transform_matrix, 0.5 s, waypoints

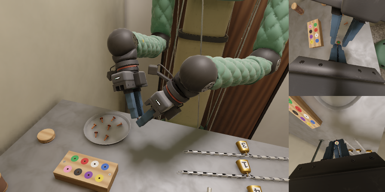R 633 -229 123, 51 35 -79, -85 38 -37, 21. L 649 -211 108, 8 -60 -80, -85 38 -37, 3. Camera 1045 -149 479, -81 -12 -57, -19 98 5
right matrix: -0.168 -0.846 0.506 0.633 -0.856 0.380 0.352 -0.229 -0.490 -0.374 -0.788 0.123; gripper: 0.021
left matrix: -0.528 -0.845 0.081 0.649 -0.706 0.384 -0.595 -0.211 0.472 -0.372 -0.799 0.108; gripper: 0.003

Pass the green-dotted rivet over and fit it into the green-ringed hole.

right matrix: -0.168 -0.846 0.506 0.633 -0.856 0.380 0.351 -0.229 -0.489 -0.374 -0.788 0.124; gripper: 0.000
left matrix: -0.528 -0.845 0.081 0.650 -0.706 0.384 -0.595 -0.210 0.472 -0.372 -0.799 0.108; gripper: 0.027
